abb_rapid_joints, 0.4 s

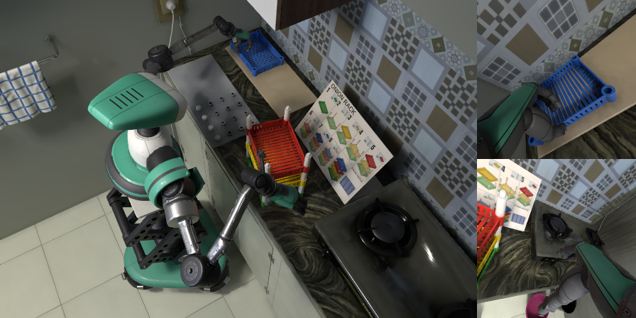R joints 122 106 -77 132 -101 100 -130, 341 -428 1143, 1 1 -100, 86 -51 0, 96, tips 15 -12 123, 21 106 124, 4 106 125, -13 107 122, -28 104 102. L joints 76 51 -58 48 74 -57 -7, 669 483 933, 1 0 -100, -100 -2 -1, 29, tips 15 -25 125, 23 -69 125, 6 -69 125, -10 -40 66, -21 -39 59. Torso joints 254. Base. Camera -86 -947 2438, 24 49 -84, 89 -46 -1
T_ROB_R: MoveAbsJ [121.6,105.5,-77.2,131.8,-100.9,99.9,-129.5], vmax, fine, tool0;
T_ROB_R: g_MoveTo 96.0;
T_ROB_R: Set_thumb [14.9,-12.0,123.1];
T_ROB_R: Set_index [21.1,105.7,124.2];
T_ROB_R: Set_middle [4.0,106.3,125.3];
T_ROB_R: Set_ring [-12.5,106.7,121.6];
T_ROB_R: Set_little [-28.1,104.4,102.2];
T_ROB_L: MoveAbsJ [76.5,50.6,-57.6,48.2,73.7,-56.6,-6.7], vmax, fine, tool0;
T_ROB_L: g_MoveTo 29.4;
T_ROB_L: Set_thumb [14.5,-24.5,124.6];
T_ROB_L: Set_index [23.5,-68.9,125.5];
T_ROB_L: Set_middle [6.1,-68.9,124.8];
T_ROB_L: Set_ring [-9.8,-40.2,65.8];
T_ROB_L: Set_little [-21.5,-38.7,59.5];
Set_torso [253.8];
Set_base [0.0,0.0,0.0];

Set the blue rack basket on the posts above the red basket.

T_ROB_R: MoveAbsJ [121.6,105.5,-77.2,131.9,-100.9,99.9,-129.5], vmax, fine, tool0;
T_ROB_L: MoveAbsJ [75.2,50.4,-57.4,47.8,73.9,-55.3,-7.2], vmax, fine, tool0;
T_ROB_L: g_MoveTo 27.6;
T_ROB_L: Set_thumb [14.7,-25.1,124.2];
T_ROB_L: Set_index [23.5,-67.9,125.5];
T_ROB_L: Set_middle [6.1,-67.9,125.9];
T_ROB_L: Set_ring [-9.9,-40.0,65.5];
T_ROB_L: Set_little [-21.2,-38.7,59.5];
Set_base [0.0,-0.1,0.0];
